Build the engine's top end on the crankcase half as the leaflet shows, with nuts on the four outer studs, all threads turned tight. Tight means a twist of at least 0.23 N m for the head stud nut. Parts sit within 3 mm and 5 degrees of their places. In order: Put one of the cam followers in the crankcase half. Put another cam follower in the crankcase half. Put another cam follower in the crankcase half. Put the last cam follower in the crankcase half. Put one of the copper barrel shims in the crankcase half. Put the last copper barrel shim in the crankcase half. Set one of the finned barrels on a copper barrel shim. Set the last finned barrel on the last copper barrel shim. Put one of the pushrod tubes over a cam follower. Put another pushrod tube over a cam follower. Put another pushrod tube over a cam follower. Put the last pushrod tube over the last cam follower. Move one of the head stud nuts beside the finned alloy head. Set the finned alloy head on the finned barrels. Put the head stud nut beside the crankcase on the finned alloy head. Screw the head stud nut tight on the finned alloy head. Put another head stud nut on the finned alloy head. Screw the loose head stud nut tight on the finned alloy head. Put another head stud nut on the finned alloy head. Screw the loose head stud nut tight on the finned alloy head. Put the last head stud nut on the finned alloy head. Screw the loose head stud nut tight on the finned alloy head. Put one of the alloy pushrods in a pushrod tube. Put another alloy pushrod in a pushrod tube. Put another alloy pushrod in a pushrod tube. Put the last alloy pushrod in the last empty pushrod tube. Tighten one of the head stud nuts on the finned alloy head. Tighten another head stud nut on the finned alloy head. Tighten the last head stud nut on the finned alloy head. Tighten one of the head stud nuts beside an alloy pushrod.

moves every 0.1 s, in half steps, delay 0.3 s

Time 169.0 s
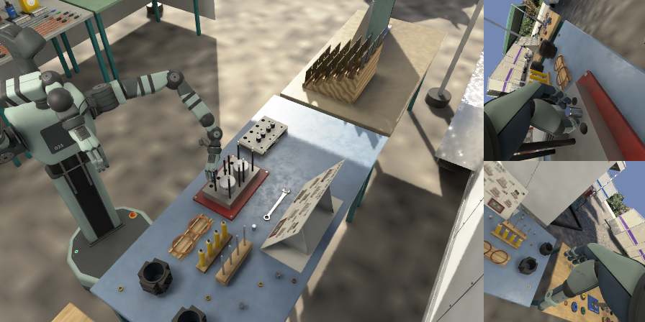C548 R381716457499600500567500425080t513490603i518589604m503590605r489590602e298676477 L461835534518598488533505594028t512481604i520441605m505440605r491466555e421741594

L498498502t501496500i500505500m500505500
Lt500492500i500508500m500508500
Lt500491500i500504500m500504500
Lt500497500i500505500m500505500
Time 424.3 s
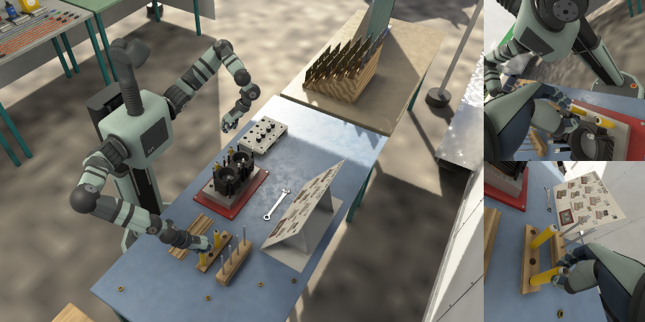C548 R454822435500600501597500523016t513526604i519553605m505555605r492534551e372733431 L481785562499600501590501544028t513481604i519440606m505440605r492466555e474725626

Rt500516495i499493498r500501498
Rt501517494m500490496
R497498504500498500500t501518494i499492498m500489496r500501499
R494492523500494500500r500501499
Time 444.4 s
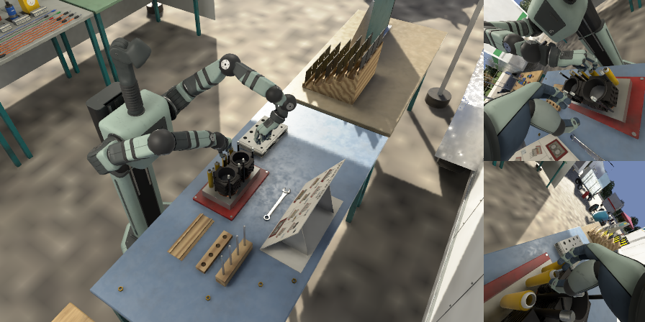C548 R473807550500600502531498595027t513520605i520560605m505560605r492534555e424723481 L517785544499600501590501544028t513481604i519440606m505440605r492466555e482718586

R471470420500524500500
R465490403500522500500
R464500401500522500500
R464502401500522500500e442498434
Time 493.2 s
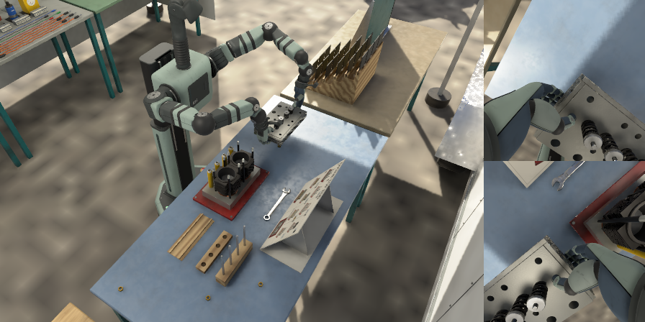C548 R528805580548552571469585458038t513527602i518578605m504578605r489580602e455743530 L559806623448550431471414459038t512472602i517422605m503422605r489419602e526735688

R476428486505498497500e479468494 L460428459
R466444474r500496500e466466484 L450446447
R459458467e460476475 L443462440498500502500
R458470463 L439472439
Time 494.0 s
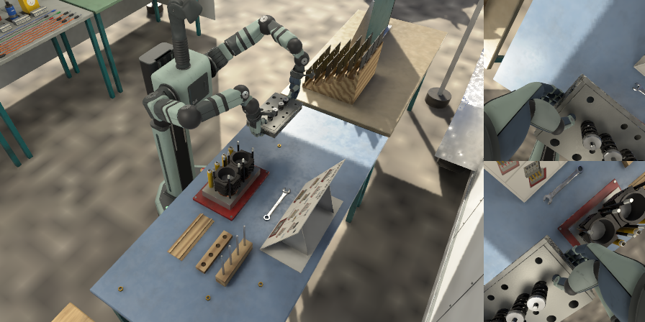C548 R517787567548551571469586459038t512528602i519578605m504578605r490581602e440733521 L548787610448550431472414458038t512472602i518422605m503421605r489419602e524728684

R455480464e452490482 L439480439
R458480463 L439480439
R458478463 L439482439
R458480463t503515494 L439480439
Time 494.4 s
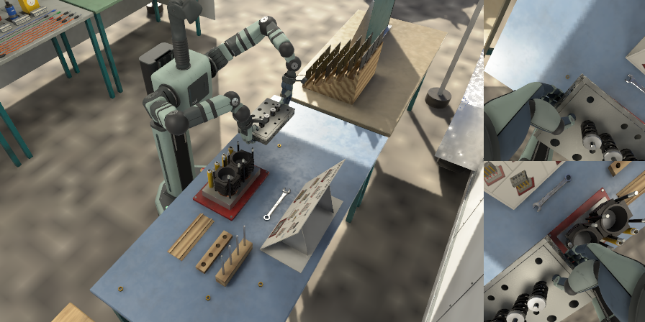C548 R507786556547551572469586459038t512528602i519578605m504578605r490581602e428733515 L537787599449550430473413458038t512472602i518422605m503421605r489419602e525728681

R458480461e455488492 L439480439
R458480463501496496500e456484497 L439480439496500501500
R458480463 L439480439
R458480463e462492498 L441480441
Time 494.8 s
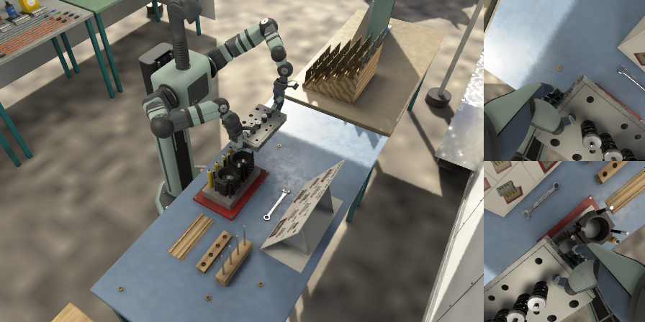C548 R497786545547551572469586459038t512528602i519579605m504579605r490581602e416732511 L527786588449550430473414458038t512472602i518421605m503421605r489419602e526727674

R460480463e461488502 L441480441496500499500
R460480463e465484504 L441480441
R458480463e466484507 L439480441
R460480463501496496500e470482509 L441480441
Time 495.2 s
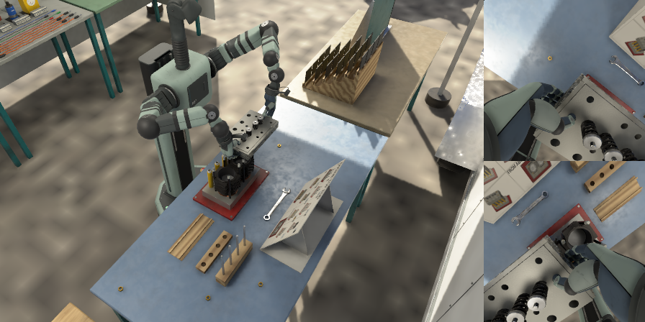C548 R487785533547551572470586459038t513528602i519579605m504579605r490581602e406731510 L516786576449550430473413458038t512472602i518421605m503421605r489419602e526725664

R459482465e474480512 L440482443
R461486465e478482511 L444484446496500501500
R466492470 L447490451
R480502487 L461502465
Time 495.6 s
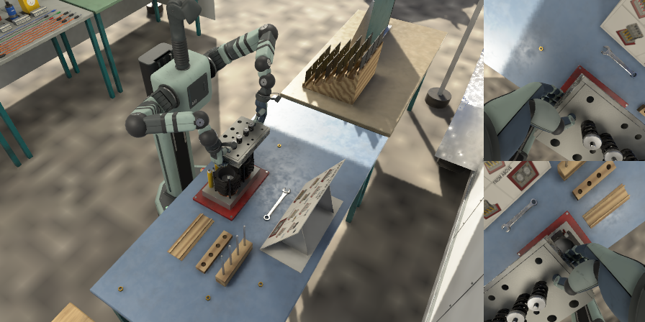C548 R477785522546551573471586459038t513528602i519579605m504579605r490581602e397728511 L506786565450550430473414457038t512472602i518421605m503421605r489419602e524724653

R494510501 L477508480
R502502512 L488502490
R505490517
hold
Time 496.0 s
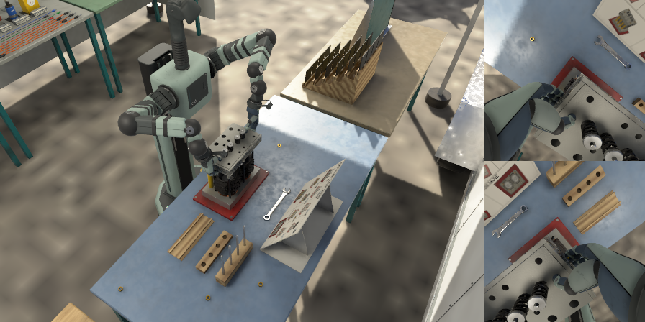C548 R470788514546550573471586459038t513528602i519579605m504579605r490581602e393729511 L498788557450550430473414457038t512472602i518421605m503421605r489419602e523725645

hold
R503494517502498498500 L485490493498500502500
R503504517504498499500 L487498496500500502500
R505506517 L489502494
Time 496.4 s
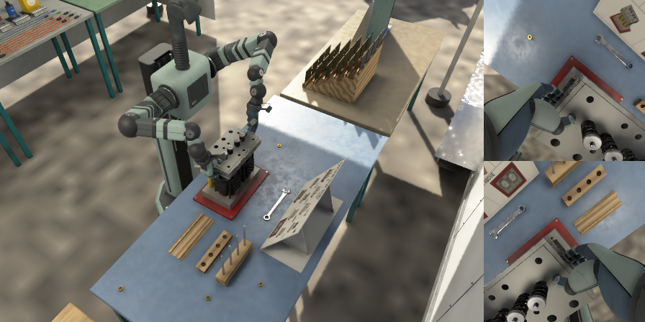C548 R470789514546551573471586459038t513528602i519579605m504579605r490581602e393729511 L498790557450550429474414457038t512472602i518421605m503421605r489419602e523726645

R508502515 L491498494
R508500515 L489498494
R505496517 L489496494
R505492517 L489492494
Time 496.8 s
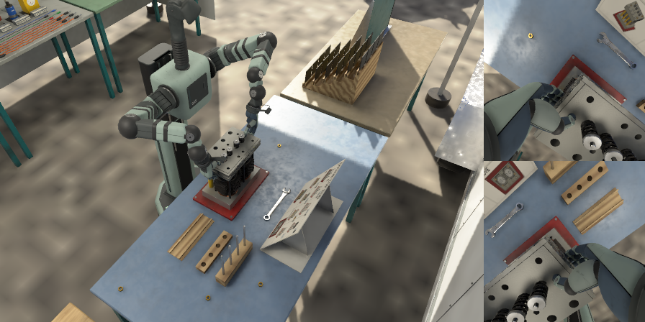C548 R469793514546550574470587460038t513528602i519579605m504579605r490581602e393731510 L498793557450551430474414456038t512472602i518421605m503421605r489419602e523727644

hold
hold
hold
R506500515 L489498494
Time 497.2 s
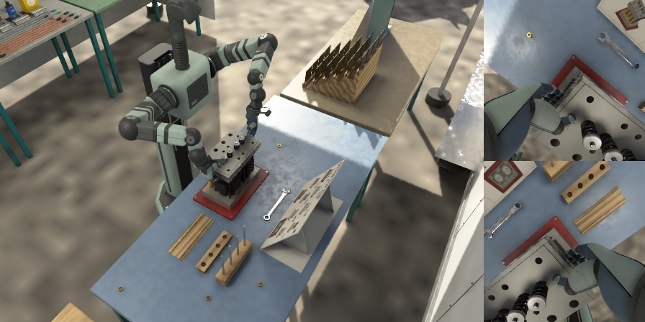C548 R469795514546550574470587460038t513528602i519579605m504579605r490581602e393732510 L498796557450551430474414456038t512472602i518421605m503421605r489419602e524728644

R506516515 L489514494
R508522515 L489520492
R508518513 L491516492
R506510515 L489508494
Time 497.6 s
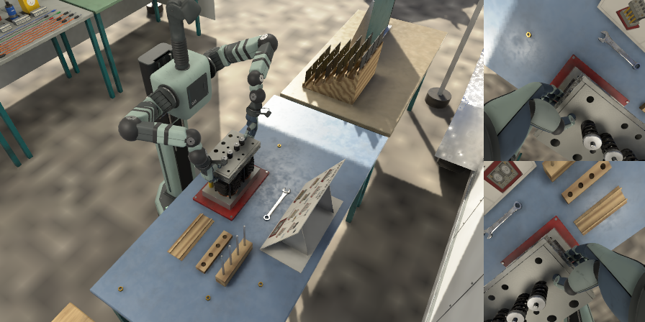C548 R469799514546550574470587460038t513528602i519579605m504579605r490581602e393733509 L498799558450551430474414456038t512472602i518421605m503421605r489419602e524730643

R506502515 L489502494
R506498515 L489498494
R506500515 L491498492
R508500515 L491498492
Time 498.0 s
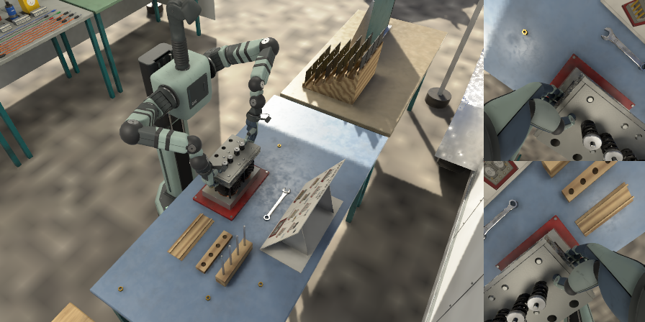C548 R469805514546550574470587460038t513528602i519579605m504579605r490581602e394736508 L498805557450551430474414456038t512472602i518421605m503421605r489419602e525733642

R508498515 L491498492
R506496515
R508496513r500495501
hold
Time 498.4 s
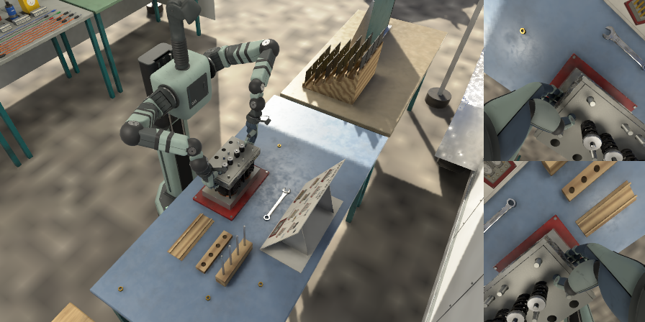C548 R469807514546550574471587460038t513528602i519578605m504578605r490581602e394737508 L498807558450551430474414456038t512473602i518422605m503422605r489420602e526734642

Ri499478499m500487499 L489494492
Rt502513496i499484500m500491500r500497500 Lt502488496i500516500m500510499r500504500
Rt501504499i500495500m500497500r500499500 Lt501496499i500505501m500503500r500501500
Rt500499500i500501500m500501500r500501500 Lt500499500i500499500m500499500r500499500
Lt500501500r500499500
Rt500499500i500499500r500501500 Li500501500m500500501r500499500
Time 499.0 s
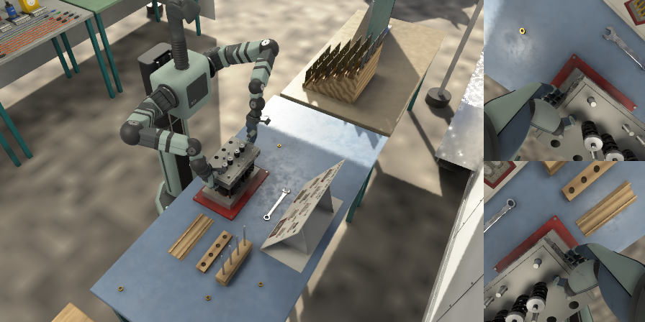C548 R469807514546550574471587460038t512526602i518577605m503577605r490579602e394737508 L498808558450551430474414456038t512474602i518423605m503423605r489420602e526735641

Rt500499500i500498500m500498500 Lt500501500i500501500m500501500
Rt500497500i500500501m500501500r500502500 Lt500503500i499500500m500499500r500498500
Rt500489501i500503501m500504500r500504500 Lt500512502i499497501m500496500r500494500
Rt501481502m500505501r500505500 Lt501519502
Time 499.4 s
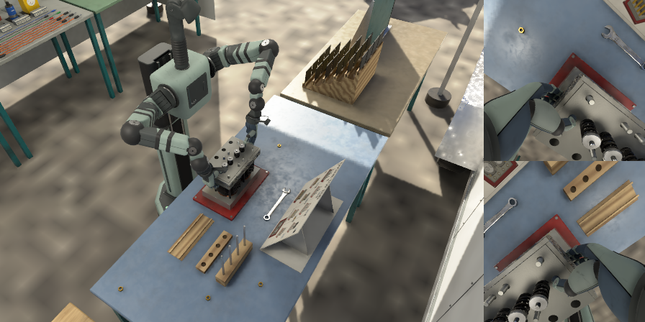C548 R470807515546549574471587460044t512525602i518581604m503581605r489582602e395737508 L497808557450550430474414457044t512475602i518418604m503418605r489418602e526735641

Rt501482502i499501501r500505500 Lt501518502i500500502m500497501r500497501
Rt500484501i499499501m500501500r500502500 Lt501515501i500503501m500500501r500501501
Rt500483501i499498501m500498500r500499500 Lt501517501i500504501m500502500r500503500
R501494506t500482500m500497500r500497500 L498494500t502515501i500501501m500501500r500501500
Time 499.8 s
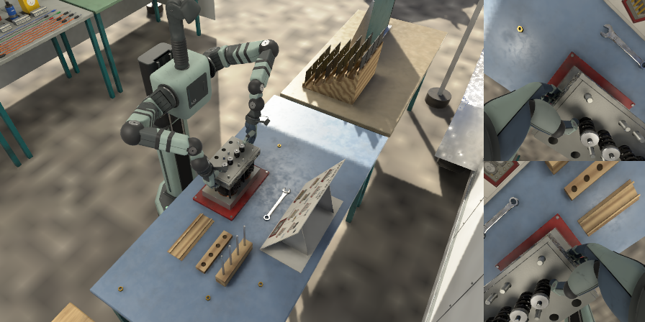C548 R470807515546549574471587460056t513516603i519585605m503586605r489587602e395737508 L497807557450550430474413457057t512484603i517414605m503415605r489412602e526735641

R494494497t500487500i500497500m500498500 L505494509t502512501i500499500m500503500r500503500
R488494488t499490500i500496500m500496500r500495500 L511492518t502510500m500505500r500505500
R485492483m500496500r500495500 L514492525i500499500r500507500
R485486481i500496500m500495500r500495500 L514486525m500504500
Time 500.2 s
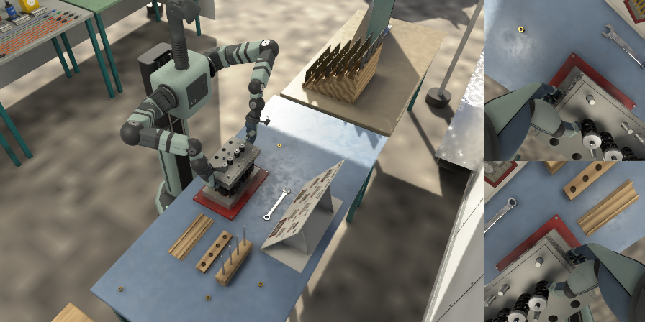C548 R470807514546549574471587460061t513510605i518584606m503584606r489586602e394737508 L497807557449550430475413457061t511489605i517416605m503415605r489414602e526735642

R492466488i500496500m500495500r500495500 L508466515m500505500r500505500
R496446499m500496500r500495500 L501448506t500493500i500505501m500502500r500502500
R499446504t500504500i500499500m500499500 L499448504t500499500i501500500
R499456504t501513500i500496501m500498500 L499456504t500501500i500502500m500501500r500502500
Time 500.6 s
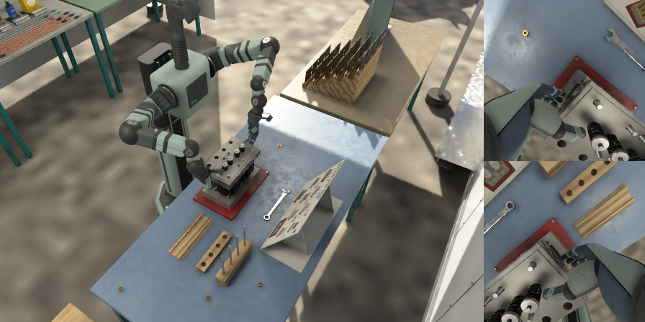C548 R467805510546549574472587460064t512502605i517579606m503579605r489581602e393736508 L500805562449550429475413457067t513497605i517414605m504421605r489420602e527732647

R499474504t500499500i500501500m500500499 L500474502i500502499
Rt500496500i500499500m500499500 Li500504500
Li500503500
Li500504500
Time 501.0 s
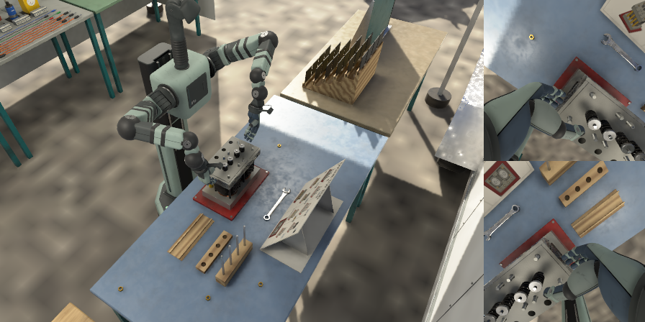C548 R467795510546549574472587460054t513509605i517575606m503576605r489576602e393732510 L500795562449550429474413457063t512496605i518417606m504423605r489423602e525728649

hold
Li500503500
L501498506t501489500i500503501m500504500
R501498506 L503498509t500500499i500501500m500501500
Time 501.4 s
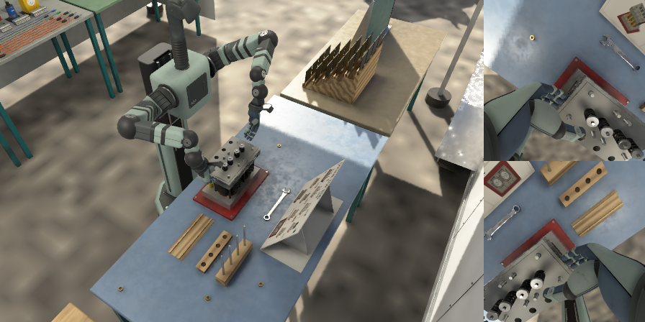C548 R467795510546549574472587460060t512503605i517575606m503576605r489576602e393731510 L500795562449550430474413457061t512497605i518423606m504424605r489424602e525728648

Lt500502500
hold
Lm500499500
hold
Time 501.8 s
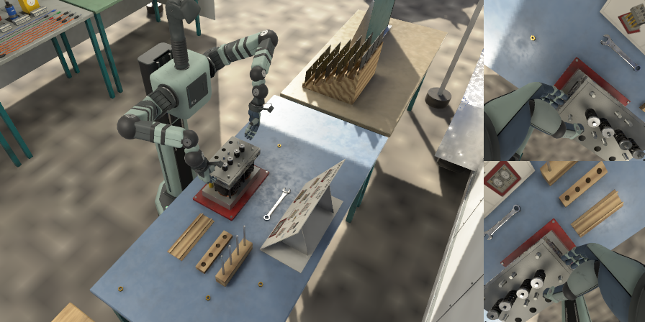C548 R467794510546549574472587460060t512503605i517575606m503576605r489576602e393731510 L501794562449550429474413457057t513494604i518425606m504425605r489424602e525728649

R500488502 L501498504500502498500
R499468504 L507494509503504496500
R499454504 L515496519507510493500
R499454504 L528512529512518486500
R499466504e508476512 L535528534515522482500
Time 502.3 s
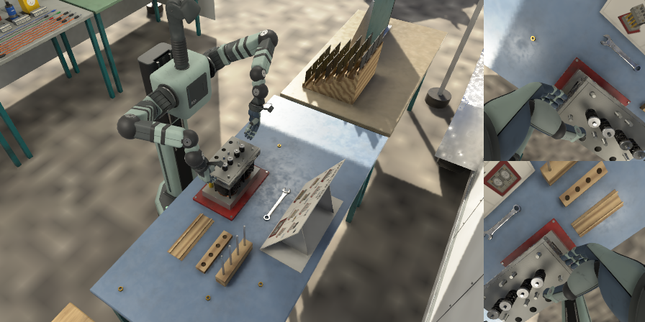C548 R467793510546549574472587460060t512503605i517575606m503576605r489576602e393730511 L501794563449551430473414457060t513497605i518424606m504425605r489424602e525727649

R500484502 L538532537515522480500e493496483
L538534537517524481500
L536534536517524481500
R499498504 L536534536515524480500
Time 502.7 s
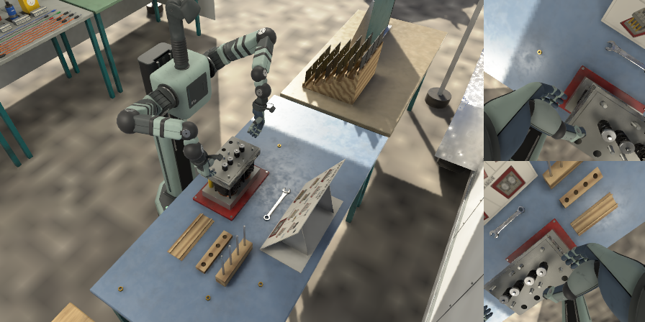C548 R467785510546549574472587460060t512503605i517575606m503576605r489576602e393726513 L507799569447562443458422454060t513497605i518424606m504425605r489424602e522724647

L536534538515522480500
L536534538515522480500
L536534536516524478500
L536534536512524478500
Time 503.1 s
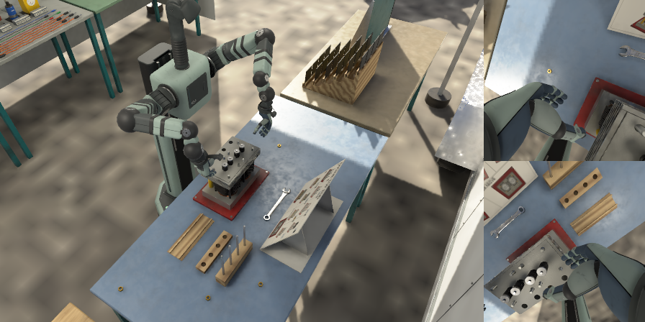C548 R467785510546549574472587460060t512503605i517575606m503576605r489576602e393726513 L516807577448576462439435454060t513497605i518424606m504425605r489424602e520723643

L534534538508522477500
L534534540506522475500
L536534538506524475500
L534536538508524475500
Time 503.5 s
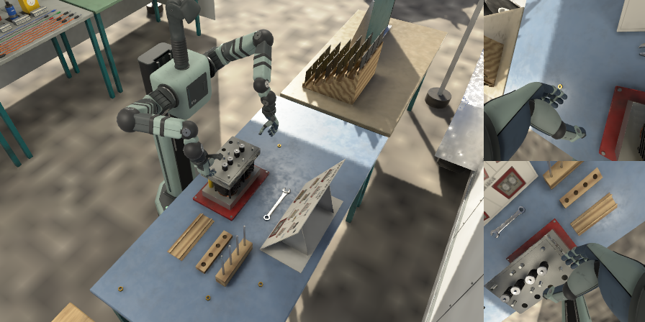C548 R467785510546549574472587460060t512503605i517575606m503576605r489576602e393726513 L525815585456587479422451461060t513497605i518424606m504425605r489424602e519723640

L534536538508524475500
L534536538506524475500
L531538536506524475500
L527540533506522477500
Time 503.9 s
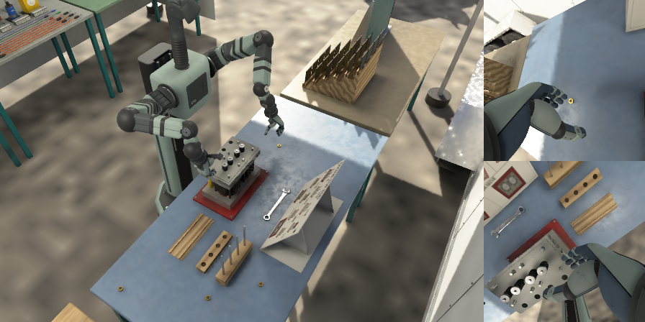C548 R467785511546549574472587460060t512503605i517575606m503576605r489576602e393726513 L533824594471595491408470474060t513497605i518424606m504425605r489424602e519724639

L520544526504522476500
L512544516502520478500
L503536509501516484500e508534479
L499524506500510490500
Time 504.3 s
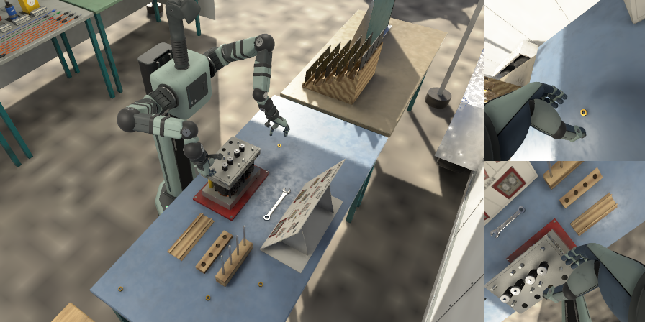C548 R467785510546549574472587460060t512503605i517575606m503576605r489576602e393726513 L541833601488599499401488490060t513497605i518424606m504425605r489424602e521729636

hold
L499502504498500498500
hold
hold
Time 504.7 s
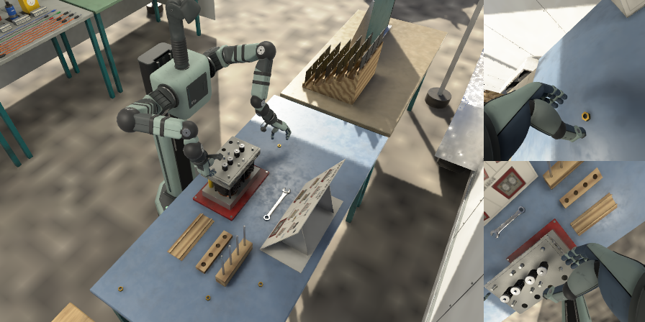C548 R467785510546549574472587460060t512503605i517575606m503576605r489576602e393726513 L542840603499600500400499501060t513497605i518424606m504425605r489424602e522733633

hold
Lt500502500i499497500m500508498r500503500
Lt500507500i497492500m500523489r500519495
Lt500511499i496489499m501536469r501538477
Lt500511498i496490498m502529463r502537463
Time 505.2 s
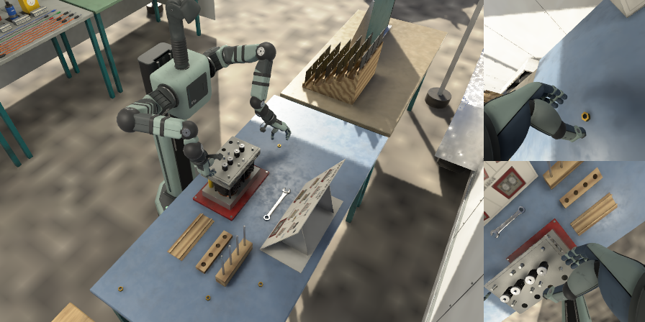C548 R467785510546549574472587460060t512503605i517575606m503576605r489576602e393726513 L542840603499600500400499501060t512498605i517424606m504426605r489425602e522734633

Lm501515473r501522463
Li499498499r501506478
Lm500501494r501501489
Lr500500494
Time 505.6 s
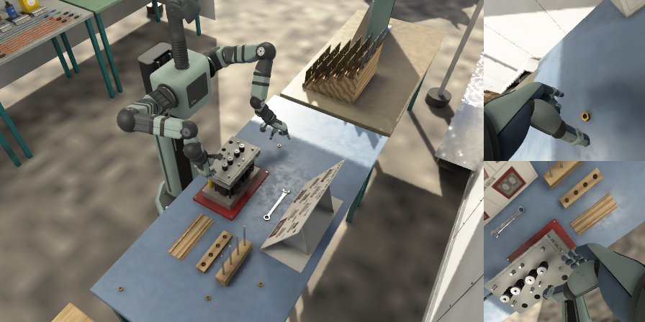C548 R467785510546549574472587460060t512503605i517575606m503576605r489576602e393726513 L542840603499600500400499501060t512509603i513411604m505463569r491466568e522734633

hold
hold
hold
hold
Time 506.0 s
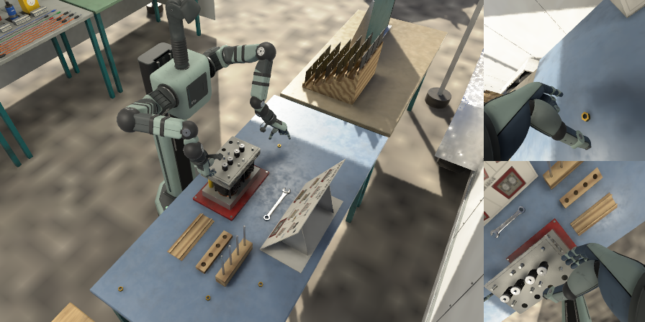C548 R467785510546549574472587460060t512503605i517575606m503576605r489576602e393726513 L542840603499600500400499501061t512511603i513411604m505464563r491467555e522734633

L498502502t500492501i500508501
L498504502t500488497i500512496
L500506502t500486492i500513492
L499506504t500488488i500511488
L499506504t500489490i500509491
L500506502t501489494i501510495
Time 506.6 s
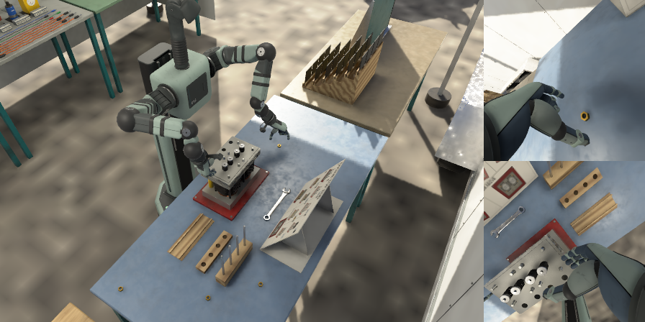C548 R467785510546549574472587460060t512503605i517575606m503576605r489576602e393726513 L542841603499600500400499501046t513501602i513422603m505464563r491467555e522734632

L498506502t501489497i501510498
L498506502t501494499i501505499
L499506504i500505500
L499506504i500504500
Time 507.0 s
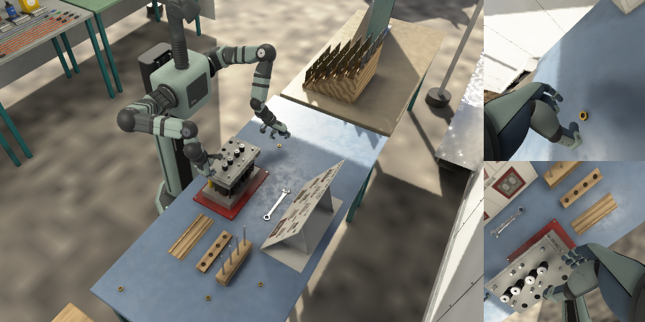C548 R467785510546549574472587460060t512503605i517575606m503576605r489576602e393726513 L542842603499600500400499501026t513487591i513435592m505464563r491467555e522736632

L500506502
L500506502t500498500
Lt500499500i500501500
L498504502t500495499i501505498m500500498r500499499
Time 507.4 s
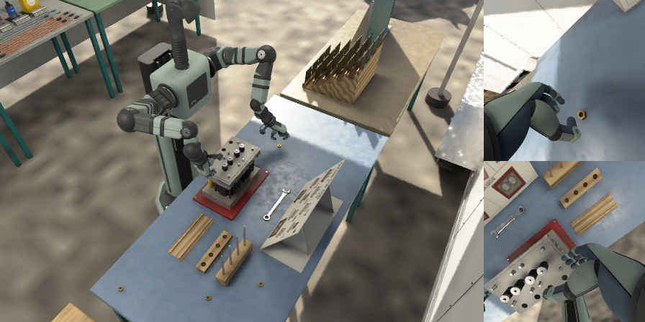C548 R467785510546549574472587460060t512503605i517575606m503576605r489576602e393726513 L542844603499600500400499501018t514483591i514441592m505464563r491467555e522737631

L498504502t500498500i500500501m500500499r501500500
L499504504t500497499i500502499
L499504504t500500501i499498501m500500501r500500501
L500504502
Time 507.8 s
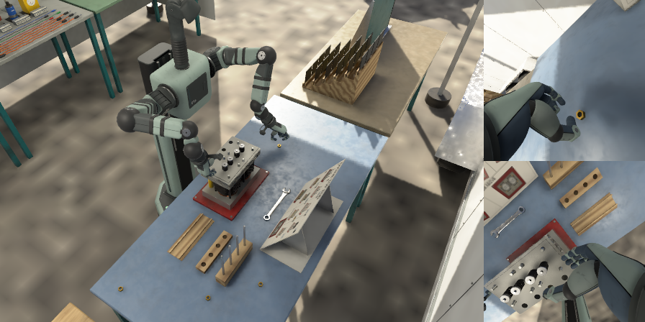C548 R467785510546549574472587460060t512503605i517575606m503576605r489576602e393726513 L541845603499600500400499501013t514480590i515444591m505464562r491466555e522738631

L500504502t500501500
L500504502i500499500
L500504502
L500504502
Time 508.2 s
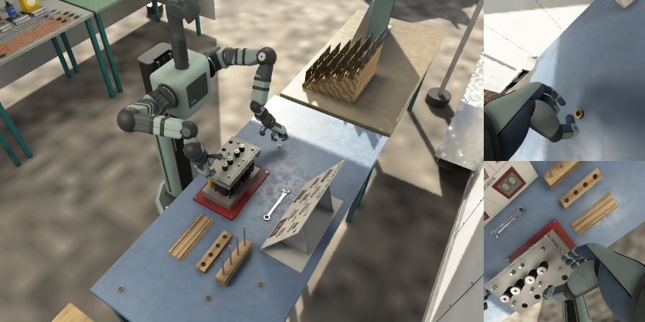C548 R467785510546549574472587460060t512503605i517575606m503576605r489576602e393726513 L542846603499600500400499501013t514479591i514443592m505464562r492466556e523739630

hold
hold
hold
L499518504500506500500
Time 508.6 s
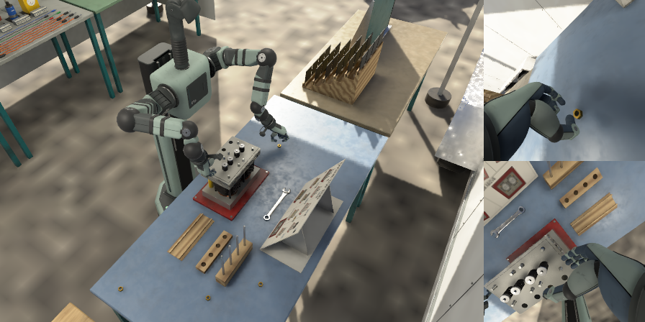C548 R467785510546549574472587460060t512503605i517575606m503576605r489576602e393726513 L542847603499600500400499501014t514479590i514442592m505464562r491466556e523740630

L499536504500510500500
L502540502500510500500
L502534502500510500500
L499520504
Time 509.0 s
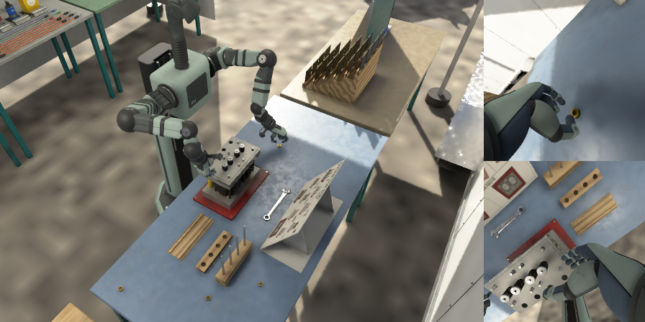C548 R467785510546549574472587460060t512503605i517575606m503576605r489576602e393726513 L542851603499600500400499504014t514479590i514442592m505464562r491466556e523743630

hold
hold
L500500502t500499500i500501500
Lt501496500i501505500
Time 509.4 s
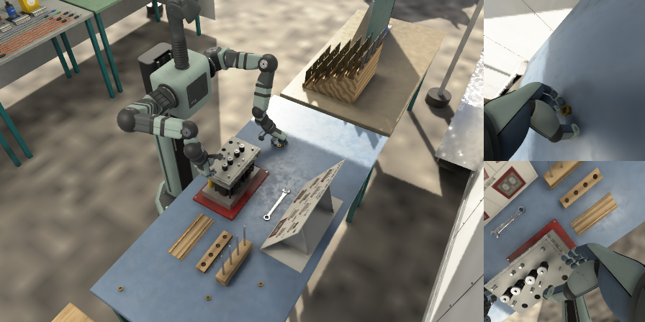C548 R467785510546549574472587460060t512503605i517575606m503576605r489576602e393726513 L542856603500600500400500509014t514479590i514442591m505464562r491466556e524746629

hold
Lt500496500i500505500
Li500504500
Li500504500
Lt500501500i500501500
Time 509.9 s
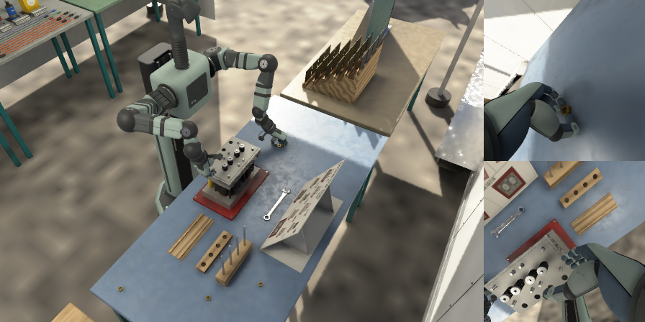C548 R467785510546549574472587460060t512503605i517575606m503576605r489576602e393726513 L542856603499600500400499509008t515476590i515446591m505464562r491466556e524746629

Lt501497498i501504498m500500498r500500498
Lt501493496i501507496m500500497
Lt501492496i501508496r500500497
L500496502t501491497i502509496m500500497
